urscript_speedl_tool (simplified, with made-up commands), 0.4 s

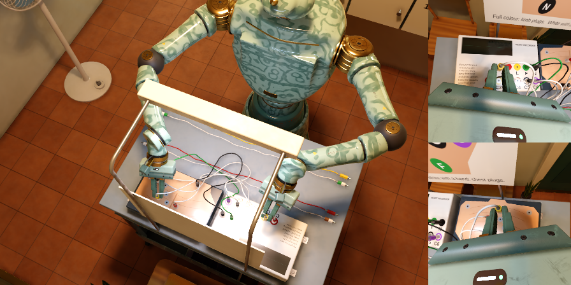R -257 1278 409, -9 76 -65, -99 -1 13, 12. L 103 1257 324, -35 77 -53, -82 2 57, 12. Base. Camera 1429, -5 91 42, 100 5 0

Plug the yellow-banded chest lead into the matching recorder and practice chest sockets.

right: speedl(in_tool([-0.090, -0.024, 0.077, -0.02, 0.00, 0.02]), a=5)
right: rq_move(254)
left: speedl(in_tool([-0.108, 0.029, 0.059, 0.00, 0.02, -0.01]), a=5)
left: rq_move(254)
set_base([0.000, 0.000, 0.000])
